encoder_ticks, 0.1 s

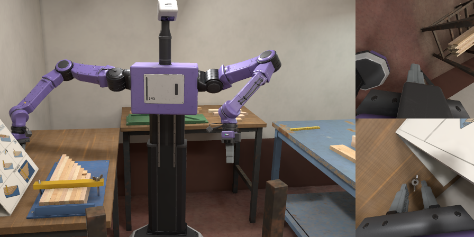R joints 59 111 82 85 94 53 -113, 255 -710 869, 14 -6 -99, 91 -39 16, 32. L joints 148 60 10 131 58 54 -58, 439 304 954, 33 3 -94, 89 -34 30, 0. Torso joints 814. Base. Camera 1846 132 1530, -96 -4 -27, -4 100 1
2721,3306,2977,3018,3117,2650,763,32,3731,2731,2166,3540,2703,2659,1387,0,814,0,0,2048

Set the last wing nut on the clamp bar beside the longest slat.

2737,3273,2929,2988,3144,2600,762,28,3727,2730,2169,3539,2704,2659,1387,0,814,0,0,2048
